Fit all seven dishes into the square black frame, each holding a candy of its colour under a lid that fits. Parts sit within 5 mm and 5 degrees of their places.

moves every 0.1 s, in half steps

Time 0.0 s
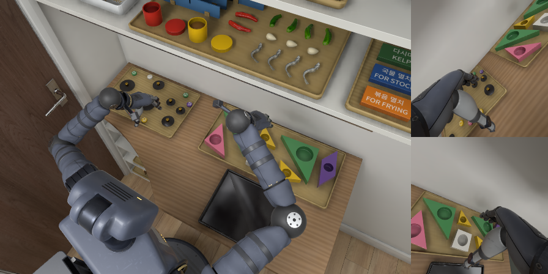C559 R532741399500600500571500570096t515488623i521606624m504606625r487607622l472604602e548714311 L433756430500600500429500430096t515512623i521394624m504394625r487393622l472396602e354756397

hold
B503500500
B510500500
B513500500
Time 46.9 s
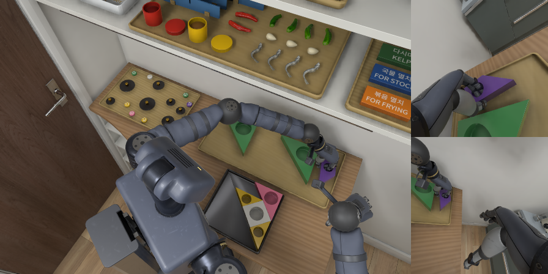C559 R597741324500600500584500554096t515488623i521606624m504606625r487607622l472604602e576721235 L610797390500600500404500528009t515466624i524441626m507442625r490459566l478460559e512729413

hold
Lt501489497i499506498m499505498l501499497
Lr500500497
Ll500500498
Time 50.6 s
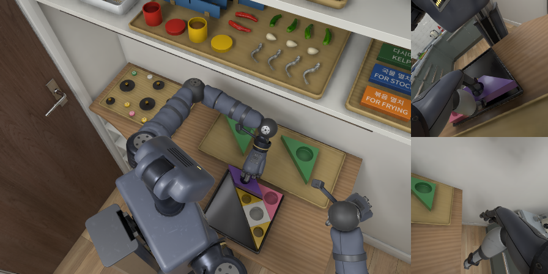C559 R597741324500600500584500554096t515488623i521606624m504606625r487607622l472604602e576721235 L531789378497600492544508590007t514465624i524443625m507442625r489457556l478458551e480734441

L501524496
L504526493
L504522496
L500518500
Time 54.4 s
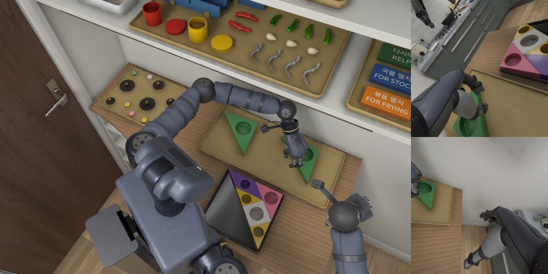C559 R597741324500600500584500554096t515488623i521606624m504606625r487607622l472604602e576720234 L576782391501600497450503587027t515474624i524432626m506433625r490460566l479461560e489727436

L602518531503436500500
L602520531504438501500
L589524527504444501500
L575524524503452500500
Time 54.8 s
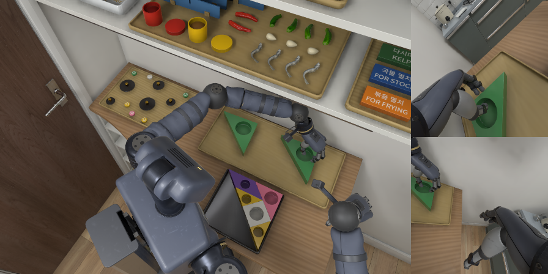C559 R597741324500600500584500554096t515488623i521606624m504606625r487607622l472604602e576721235 L596786398500600499418500558027t515474624i524432626m506433625r490460566l479461560e500726428

L555520519503464500500
L538514513503476500500
L520508506501486499500
hold
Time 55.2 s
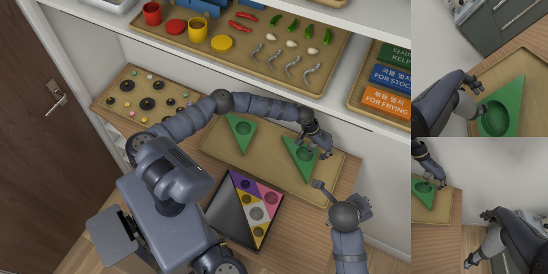C559 R597741324500600500584500554096t515488623i521606624m504606625r487607622l472604602e576721235 L603789400500600500410500544027t515474624i524432626m506433625r490460566l479461560e505727422

hold
hold
L500520500e504504496
L501538499
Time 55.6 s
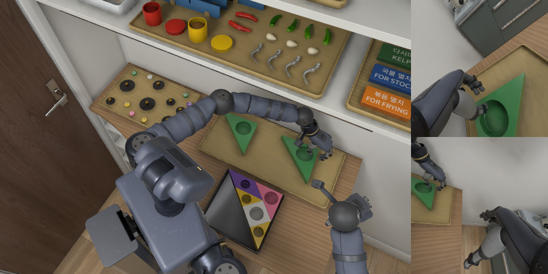C559 R597741324500600500584500554096t515488623i521606624m504606625r487607622l472604602e576721235 L603791400500600500410500544027t515474624i524432626m506433625r490460566l479461560e505727422

L500542497501502501500
L500534500
L499518501
hold
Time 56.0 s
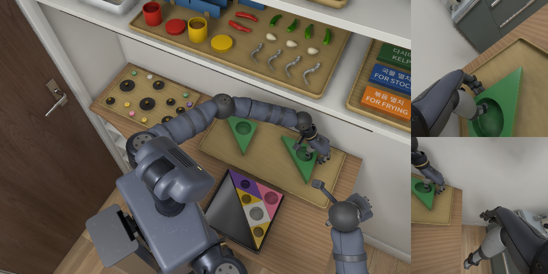C559 R597741324500600500584500554096t515488623i521606624m504606625r487607622l472604602e576721235 L603797400500600500410500545027t515474624i524432626m506433625r490460566l479461560e506731420

L500500500
L500500500
Lt500496500i500505500m500504500
Li500506500m500505500
Lt500496500i500506500
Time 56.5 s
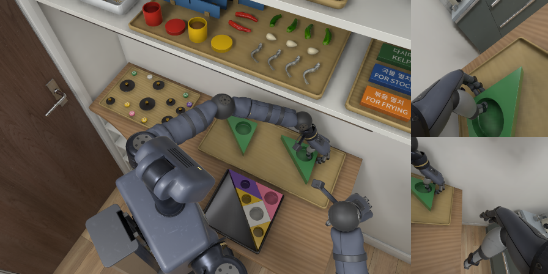C559 R597741324500600500584500554096t515488623i521606624m504606625r487607622l472604602e576721235 L603797400500600500410500545019t515471624i524437626m506436625r490460566l479461560e506731420

Lt500496500i500506500m500505500
Li500506500m500505500
Lt500497500i500506499m500505500
Lt499497500i500501499m500505500
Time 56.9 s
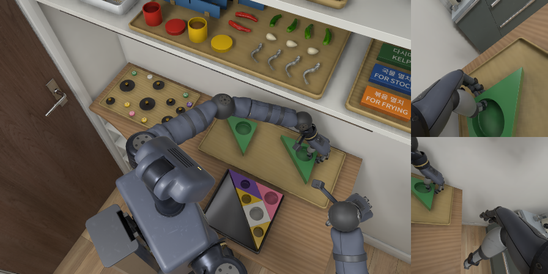C559 R597741324500600500584500554096t515488623i521606624m504606625r487607622l472604602e576721235 L603797400500600500410500545011t515468624i524442626m506442625r490460566l479461560e506731420

Lt499501500m500505500
Lt500496499i499504499m500502499
Lt502483495i498510498m500507496r500500498l500499498
Lt503472489i497514495m499511493r500500497l500500497
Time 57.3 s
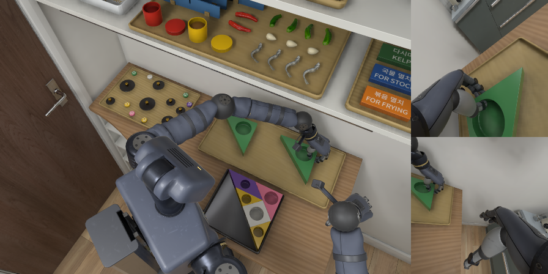C559 R597741324500600500584500554096t515488623i521606624m504606625r487607622l472604602e576721235 L603797400500600500410500545008t515467624i524444626m506444625r490460565l479461559e506731420

Lt504469487i497515494m499513493l501500497
Lt504469486i497516493m499514492r500500497l501500497
Lt504470487m500514493r500500497
Ll500500498
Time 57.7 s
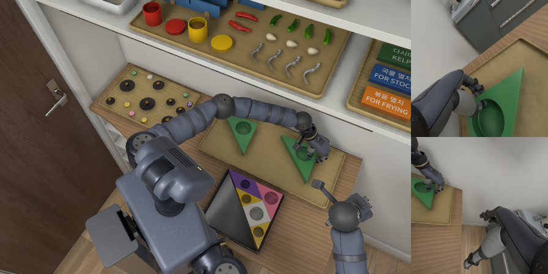C559 R597741324500600500584500554096t515488623i521606624m504606625r487607622l472604602e576721235 L603797400500600500410500545007t516467624i525445625m507444625r490460561l479461555e506731420

Lr500500497l500500498
hold
L500496500r500499497l500499498
L500474500
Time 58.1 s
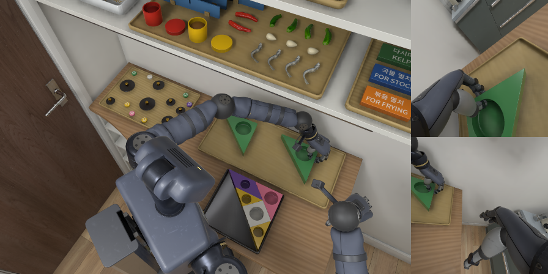C559 R597741324500600500584500554096t515488623i521606624m504606625r487607622l472604602e576721235 L603797400499600500410499545007t516467624i525445625m509444625r490460558l478460553e506731420

L500448500
L499434499r500499498l500499499
L494432497e490454513
L473436484500506500500
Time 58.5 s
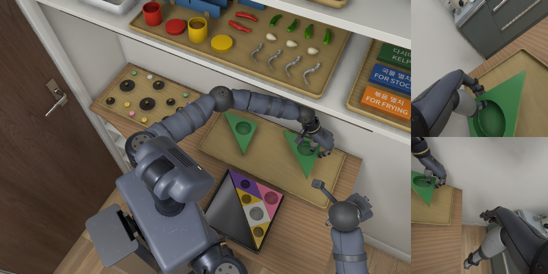C559 R597741324500600500584500554096t515488623i521606624m504606625r487607622l472604602e576720234 L602783399500600500411500545007t516467624i525445625m509444625r490459556l478459552e505724423

L449444472500514500500t504468486i496514494r500498499l500499499
L427462460500518500500
L415472452499522501500e452470542
L407482446500524503500
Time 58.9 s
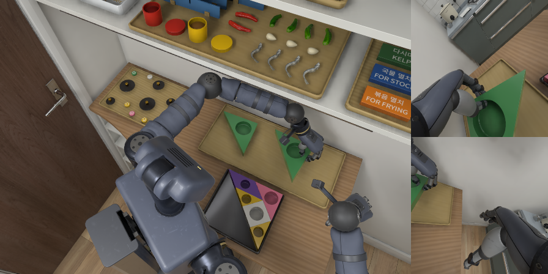C559 R597741324500600500584500554096t515488623i521606624m504606625r487607622l472604602e576721234 L586776390501600500418500558007t516467624i524445625m509444625r490457556l478458551e495716432

L408486445500524503500
L408488445499526501500
L407492446499526501500e460488525
L404496446499524501500e466484520
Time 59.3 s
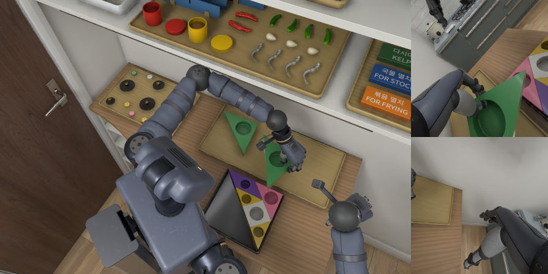C559 R597741324500600500584500554096t515488623i521606624m504606625r487607622l472604602e576721235 L566774378501600500430500572007t516467624i524445625m509444625r490457556l478458551e486713439

L405498445500524503500
L408502445501526501500
L408504445500526500500t505468486
L407508446499524501500e480496508
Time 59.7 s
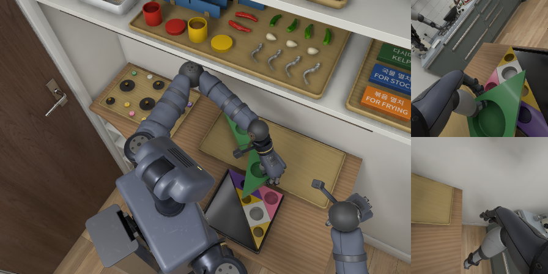C559 R597741324500600500584500554096t515488623i521606624m504606625r487607622l472604602e576720234 L545774366501600500445501583007t516467624i524445625m509445625r490457556l478458551e479712443

L408512447500524503500e489496506
L408514447500524503500e494500503
L410516446499524501500e497504503
L411522447500524500500e506508497
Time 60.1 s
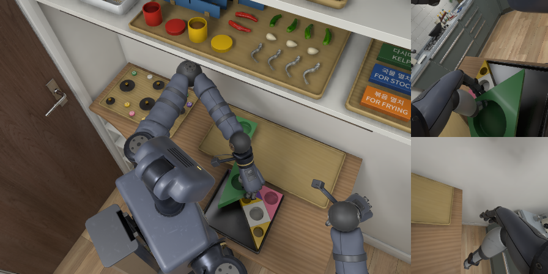C559 R597741324500600500584500554096t515488623i521606624m504606625r487607622l472604602e576720234 L525778354501600500461501592007t516467624i524445625m509445625r490457556l478458551e477712444

L418520452501522501500e511508497
L434516462500518503500e513508496
L452512472499512501500
L473506484500506500500
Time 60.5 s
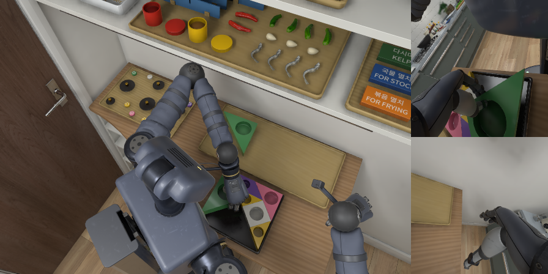C559 R597741324500600500584500554096t515488623i521606624m504606625r487607622l472604602e576720234 L512781347501600499472501596007t516467624i524445625m508445625r490457556l478458551e480714443

L493502496501502501500
hold
hold
L499512496506500503500
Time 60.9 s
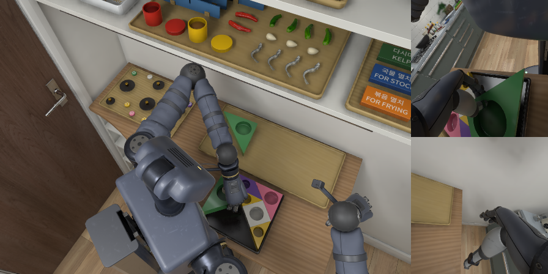C559 R597741324500600500584500554096t515488623i521606624m504606625r487607622l472604602e576720234 L512782346500600500472500596007t516467624i524445625m508445625r490457556l478458551e480714442

L499524493511500506500
L499526493513500507500t505468486
L500522494511500506500
L499522496508500503500
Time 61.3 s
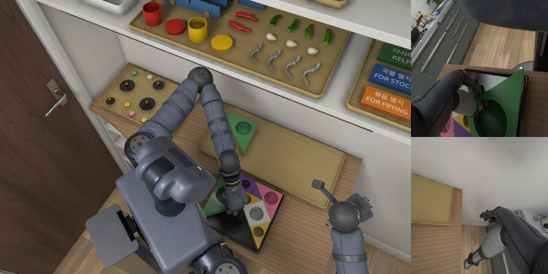C559 R597741324500600500584500554096t515488623i521606624m504606625r487607622l472604602e576720234 L512788345496600509473491596007t517467624i524445625m508445625r490457556l478458551e487715439

L499524499
L501526501
L506524503
L504520501
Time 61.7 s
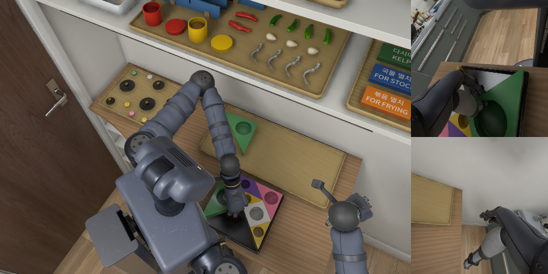C559 R597741324500600500584500554096t515488623i521606624m504606625r487607622l472604602e576720234 L512793346495599509472490596007t517467624i524445625m508445625r490457556l478458551e488719438

L503518500
L500516500
L497516500
L499510501
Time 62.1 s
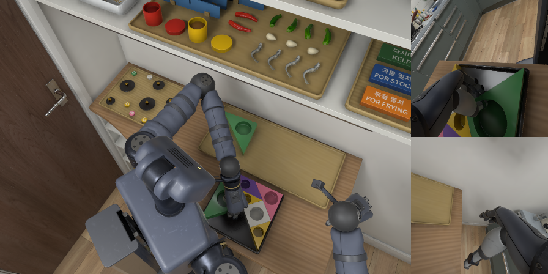C559 R597741324500600500584500554096t515488623i521606624m504606625r487607622l472604602e576720234 L512797346496599509473490596007t517467624i524445625m508445625r490457556l478458551e489722437

hold
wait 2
L497500500t503483494i498507497m498507497
Lt500499500i500501500m500501500
Lt500501500i500498500m500499500
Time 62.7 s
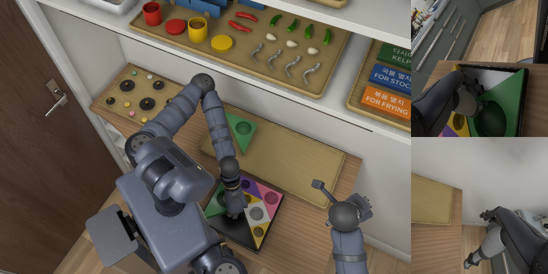C559 R597741324500600500584500554096t515488623i521606624m504606625r487607622l472604602e576720234 L512797346496599509473490596009t517468625i525444625m508444625r490457556l478458551e489722437

Lt500502500i500497500m501497500
Lt500503499i500496499m500496499
Lt500506500i500491500m500490500r500501502l500501501
Lt499506499i500491500m499491500r500503503l501503503
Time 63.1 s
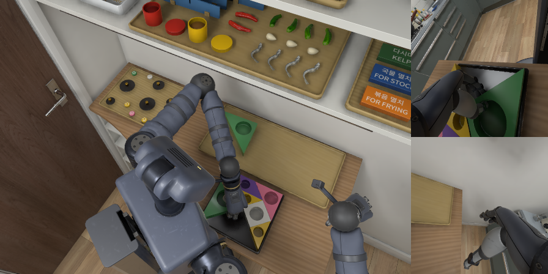C559 R597741324500600500584500554096t515488623i521606624m504606625r487607622l472604602e576720234 L512797346496599510473490596018t516472624i525440625m509439624r490457556l478458551e489722437

Lt499502500m498493501r500502506l500501504
Li499497500r500501504l501501503
Lr500500503l500499504
Lr500500502l501501504
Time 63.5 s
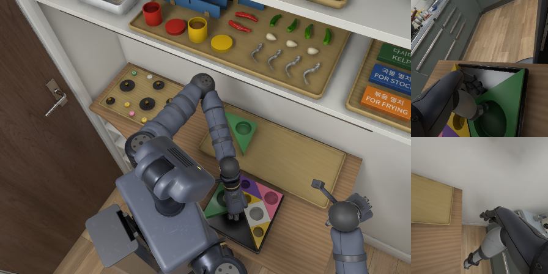C559 R597741324500600500584500554096t515488623i521606624m504606625r487607622l472604602e576720234 L512797346496599510473489596027t516475624i524433625m507433625r490459561l478460555e489722437

Lr500500502l501501504
Lr500500502
Lr500500502
Lr500500502
L500486500r500500502
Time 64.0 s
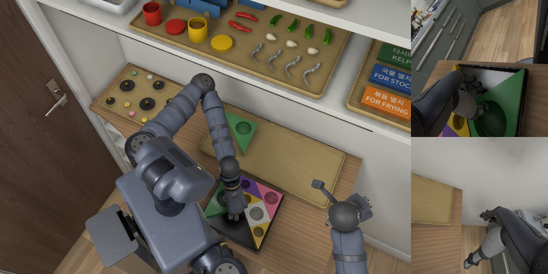C559 R597741324500600500584500554096t515488623i521606624m504606625r487607622l472604602e576720234 L512797346496599510473490596027t516474624i524433625m507433625r490460565l479461559e489722437

Re500498500 L500460500e497464503
L501446516500508500500
L503446540497520500500
L507456566497532500500e436480535
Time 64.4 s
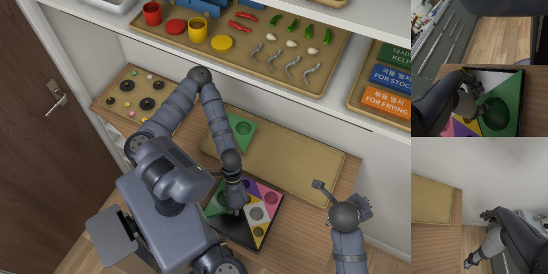C559 R597741324500600500584500554096t515488623i521606624m504606625r487607622l472604602e576720234 L513787350496599509479490597027t516474624i524433625m507433625r490460566l479461559e484713440

L510470586497542500500e429510537
L510480600497550500500
L511484613496556501500
L511488622496562501500
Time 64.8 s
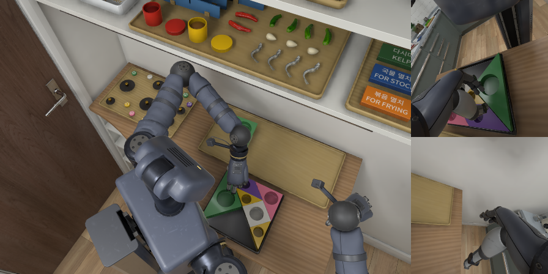C559 R597741324500600500584500554096t515488623i521606624m504606625r487607622l472604602e576720234 L515782371500600507514493599027t516474624i524433625m507433625r490460566l479461559e470716447

L511494627496564501500
L512500629497564503500e492504503
L514506630499564501500e504500499
L515512629499564501500e516502496
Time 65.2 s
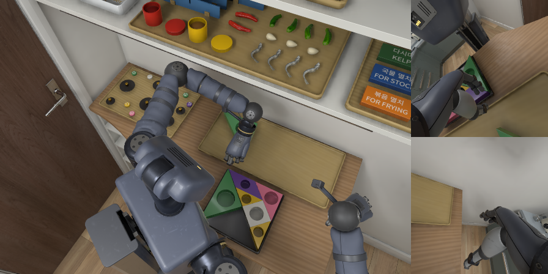C559 R597741324500600500584500554096t515488623i521606624m504606625r487607622l472604602e576720234 L518781399502600503558496581027t516474624i524433625m507433625r490460566l479461559e465718448

L514520627500564503500e520506494
L512524623500562503500e528504492
L511526608501554504500e528504492
L511522591503544503500
